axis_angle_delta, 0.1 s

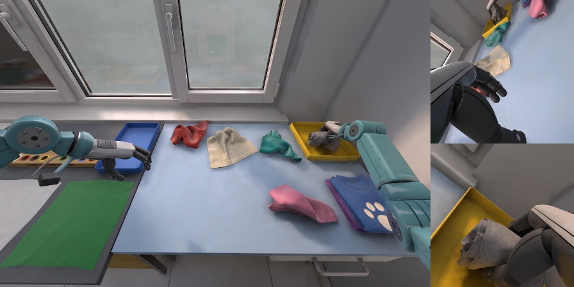R 745 -482 752, 23 -4 -97, 95 -20 24, 25, tips 15 22 124, 21 62 126, 4 62 125. L 504 245 839, 5 -7 -100, -50 86 -8, 60, tips 15 -9 124, 21 -84 125, 4 -84 125. Base. Head 0 43. Camera 218 0 1219, 73 0 -68, 0 -100 0

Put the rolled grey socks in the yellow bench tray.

right position: 0.0 0.0 -0.9; gripper: 2.3; thumb: 0.0 0.2 0.0; index: 0.0 -0.1 -0.1; middle: 0.0 -0.1 -0.1
left position: 0.0 0.0 0.0; thumb: 0.0 0.0 0.0; index: 0.0 0.0 0.0; middle: 0.0 0.0 0.0
base: 0.0 0.0 0.0
